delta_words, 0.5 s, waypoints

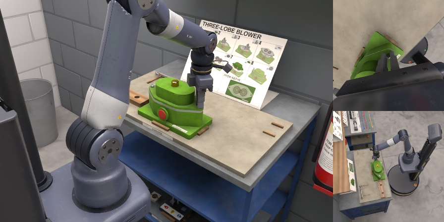R 118 557 948, 1 100 0, 20 0 -98, 12. Base. Camera 685, 0 53 85, 100 0 0

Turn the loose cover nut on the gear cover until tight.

R down 1 near 1 cw 66 close 12 B500500500
